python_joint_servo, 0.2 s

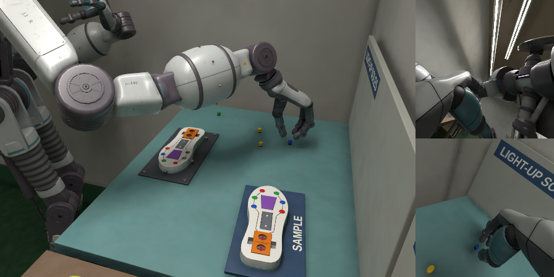R joints 42 34 -35 82 22 -66 39, 799 -319 49, 2 -1 -100, 98 -21 2, 16, tips 21 40 153, 34 76 155, 9 76 155. L joints -8 13 -6 133 127 -93 0, 163 39 345, -87 -49 1, -40 72 -57, 119, tips 21 13 152, 30 -130 154, 6 -130 154. Torso joints 568. Base. Camera 395 -1182 525, 16 86 -48, 99 -17 1
right.servo_j([0.731, 0.597, -0.604, 1.437, 0.381, -1.153, 0.680])
right.gripper.move(0.016)
right.move_thumb(0.021, 0.040, 0.153)
right.move_index(0.034, 0.076, 0.155)
right.move_middle(0.009, 0.076, 0.155)
left.servo_j([-0.146, 0.233, -0.105, 2.328, 2.211, -1.623, 0.007])
left.gripper.move(0.119)
left.move_thumb(0.021, 0.013, 0.152)
left.move_index(0.030, -0.130, 0.154)
left.move_middle(0.006, -0.130, 0.154)
torso.move(0.568)
base.move(0.000, 0.000, 0.000)

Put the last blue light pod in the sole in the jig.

right.servo_j([0.740, 0.588, -0.626, 1.410, 0.379, -1.136, 0.690])
right.move_thumb(0.021, 0.039, 0.153)
right.move_index(0.034, 0.077, 0.155)
left.servo_j([-0.148, 0.233, -0.105, 2.326, 2.211, -1.624, 0.005])
